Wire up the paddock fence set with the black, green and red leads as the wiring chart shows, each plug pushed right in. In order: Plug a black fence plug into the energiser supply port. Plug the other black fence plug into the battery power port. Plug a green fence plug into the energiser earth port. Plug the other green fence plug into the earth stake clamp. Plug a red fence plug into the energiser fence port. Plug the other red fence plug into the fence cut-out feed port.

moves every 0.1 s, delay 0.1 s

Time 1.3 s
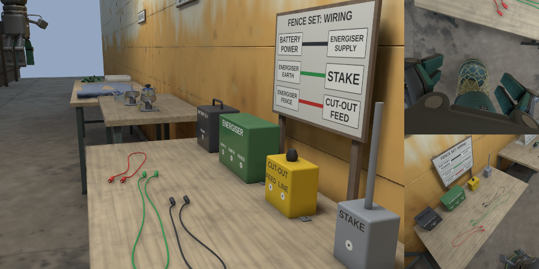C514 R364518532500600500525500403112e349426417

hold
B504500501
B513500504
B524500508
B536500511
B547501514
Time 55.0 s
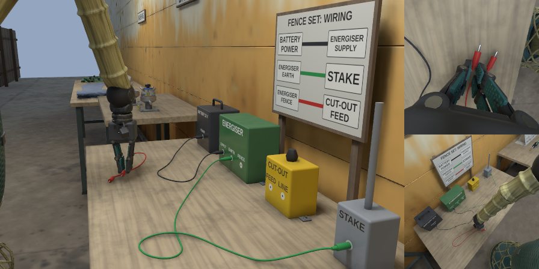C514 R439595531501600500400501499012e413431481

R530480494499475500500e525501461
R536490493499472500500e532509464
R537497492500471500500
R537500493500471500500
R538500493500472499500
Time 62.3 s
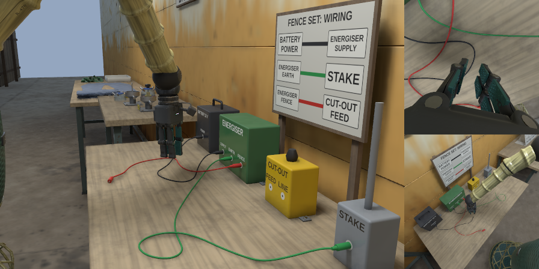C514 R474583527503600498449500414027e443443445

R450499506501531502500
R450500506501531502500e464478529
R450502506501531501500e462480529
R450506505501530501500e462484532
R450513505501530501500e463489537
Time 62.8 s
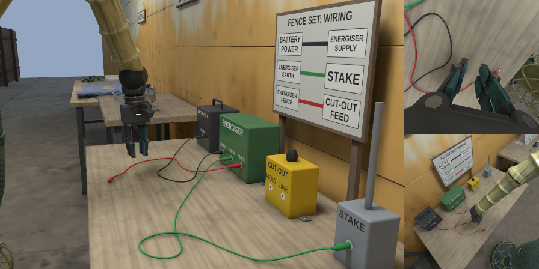C514 R447584529501600499410501457027e422430461

R455519505501528501500e468495539
R463522504501523501500e476501536
R475518503501516501500e486503526
R487511502501508501500e495503513
Re500502504
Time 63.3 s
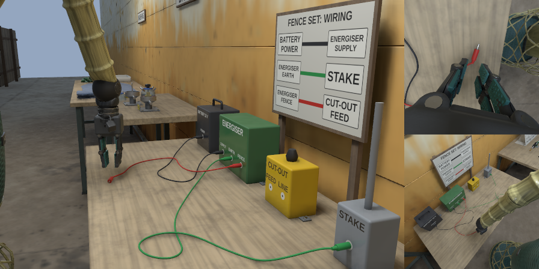C514 R427593531500600500400500498027e406427481

R499501500
hold
hold
hold
R501502500500500500492
R502506500
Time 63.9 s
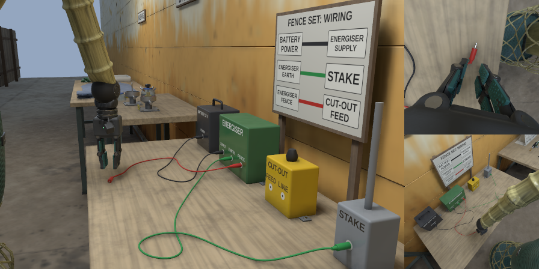C514 R427594531500600500400500498027e405428482

R503512500
R503516499500499500500
R502517499
R501515499e506509512
R500510500e504506508
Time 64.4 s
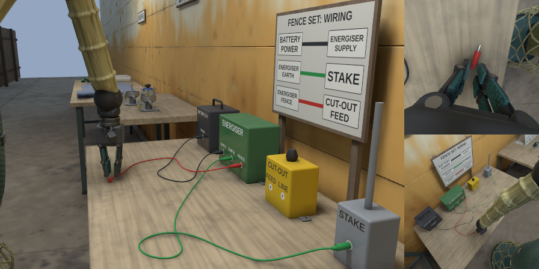C514 R428601531499600500400499498019e409432487

R499505500e502503505
Re500501502
R500502500500500500481
hold
hold
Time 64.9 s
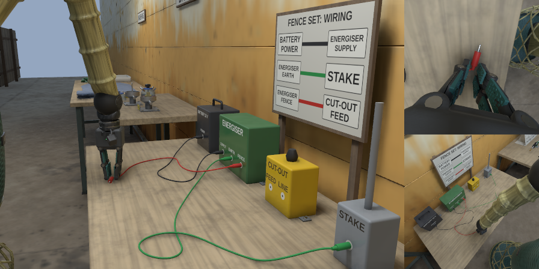C514 R428603531500600500400500498013e410433489

hold
hold
hold
R499492500
R500480500500499500500e494488483
R506469496500495500500e496483468
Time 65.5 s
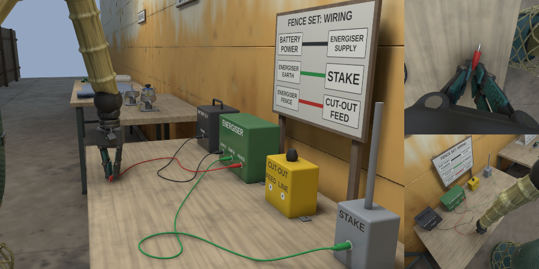C514 R428600531500600500400500498012e409432488

R514464490499490500500e502483456
R527470482499483500500e516489449
R537480476499478500500e527498448
R544491472499476500500e534506450
R546497471499475500500e535511453
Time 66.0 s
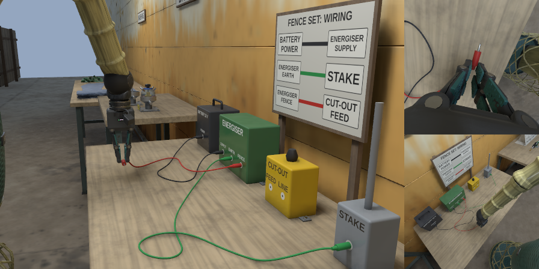C514 R441586522500600500405500469012e414426465

R546500470499475500500e535514454
R546500470499475499500e532516454
R546501470500474499500
R547501470500474499500
R547501470499475499500e525523454
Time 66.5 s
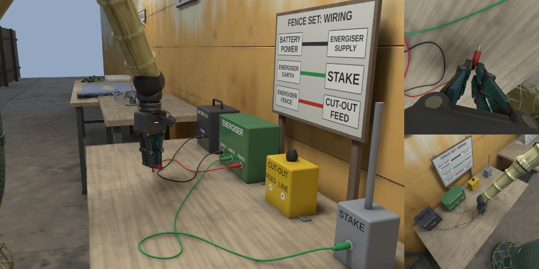C514 R466585506500600500430500429012e433435437

R546500471499475499500e523524454
R546500471499475499500e521526456
R546500470499475499500
R546501470499474499500
R546501471500474499500e515529462
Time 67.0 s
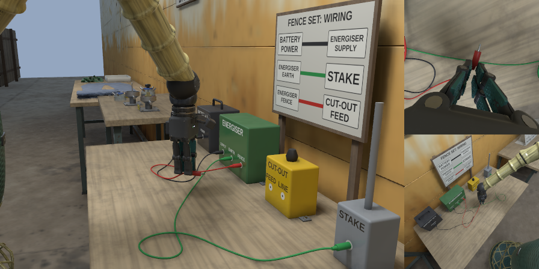C514 R492585490501600500470500405012e446448412

R546501472500475499500e514530464
R546502472500475500500e513529471
R545506477499477500500e514528480
R544510483499480499500e515528488
R538512488500484499500
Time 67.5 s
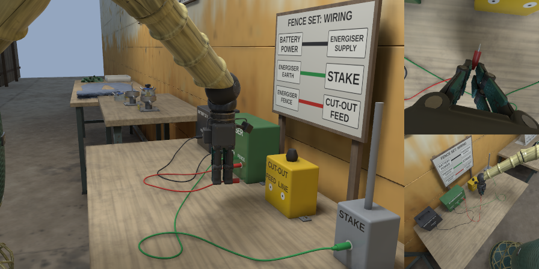C514 R516587476501600500515500401012e454465394

R531512492500488499500
R520509497500493499500
R511506501500496499500
R505503501
hold
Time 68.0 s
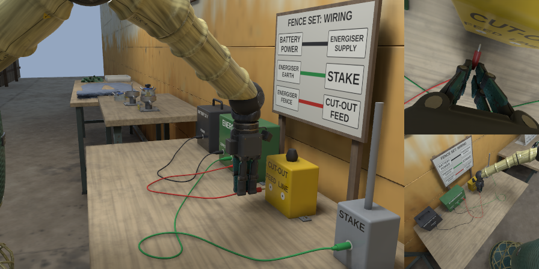C514 R529592473501600501531500405012e459474394

R500500501
R500500501
hold
hold
hold
hold
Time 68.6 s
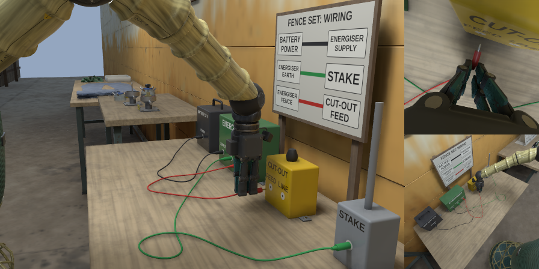C514 R529592474502600501531500405012e460474395

R499499501
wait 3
R500499501
R501499503500501499500
R502499505500502499500
R502499506500502500500
R503499506500502500500
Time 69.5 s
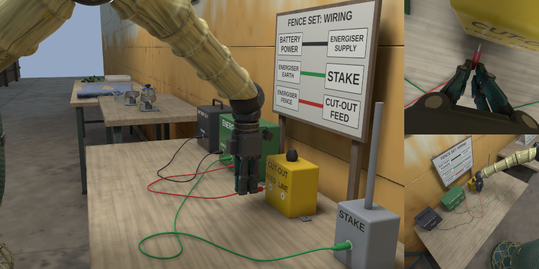C514 R530592475502600501529500404012e460474396

R504500504
R505500502
R505499502
R505499502
R505499502e503504500
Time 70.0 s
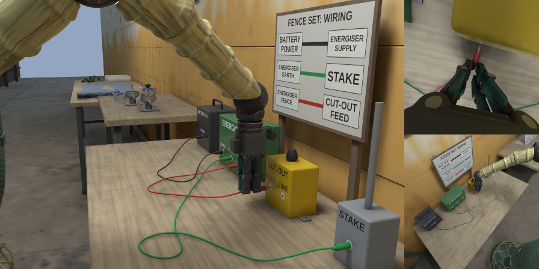C514 R533592477502600501528500404012e461474398

R504499502
hold
hold
R502499501
R503499502
R505499502
